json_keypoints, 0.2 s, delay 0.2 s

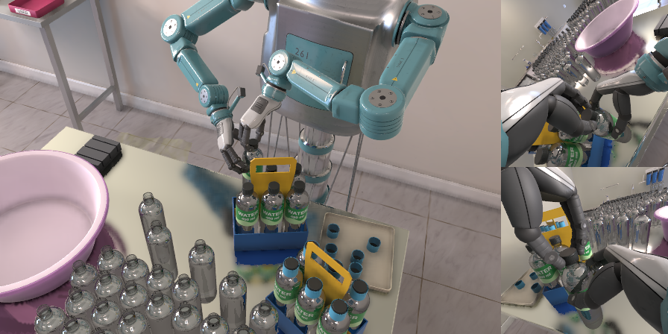R 361 -57 151, -11 81 -57, 99 13 -1, 51, tips 16 13 124, 22 79 125, 3 79 125. L 360 -54 220, 0 0 -100, -99 17 0, 24, tips 15 -26 125, 22 -65 126, 4 -65 126. Base. Camera 1123 385 1003, -61 -36 -71, -52 85 2
{"right": {"points": [373.8, -154.7, 219.8, 325.9, -61.7, 151.2, 396.0, -52.7, 150.8], "thumb": [16.3, 13.3, 124.4], "index": [21.7, 78.8, 125.3], "middle": [3.4, 79.2, 125.2]}, "left": {"points": [360.3, -54.7, 340.5, 338.4, -50.8, 220.6, 381.3, -58.2, 220.4], "thumb": [15.0, -26.1, 124.6], "index": [21.7, -64.6, 126.0], "middle": [4.0, -64.6, 125.9]}, "base": [0.0, 0.0, 0.000]}

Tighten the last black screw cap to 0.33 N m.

{"right": {"points": [374.1, -155.2, 220.1, 333.5, -61.3, 151.4, 389.0, -54.3, 151.1], "thumb": [18.5, 42.7, 118.3], "index": [20.9, 59.3, 121.3], "middle": [3.5, 69.7, 123.2]}, "left": {"points": [359.9, -54.5, 340.0, 347.7, -50.1, 220.0, 371.8, -58.8, 220.0], "thumb": [18.0, -55.3, 114.2], "index": [20.1, -47.0, 119.4], "middle": [4.0, -57.1, 121.8]}, "base": [0.0, 0.1, 0.000]}
